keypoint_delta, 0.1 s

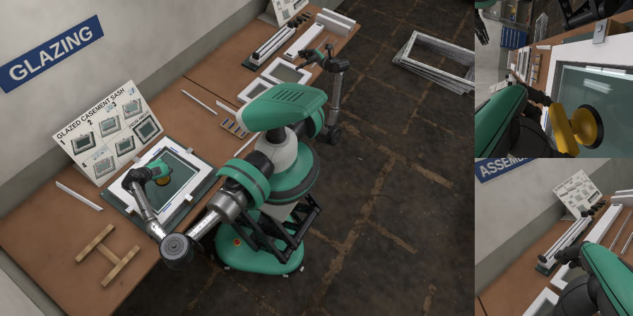R 351 960 1199, -83 52 19, 22 0 98, 96, tips 15 -12 123, 21 106 124, 4 106 125, -13 107 122, -28 104 102. L -273 1149 658, -21 84 50, -91 1 -41, 53, tips 17 -2 126, 18 -94 127, 6 -45 62, -10 -43 56, -22 -42 51. Base. Camera 1263, 4 84 54, 100 -5 0

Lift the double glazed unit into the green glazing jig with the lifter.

R501500500500500500500500500 L501500499513499506486500494t498456494i500540497m500500500r500500500l500500500 B500500500
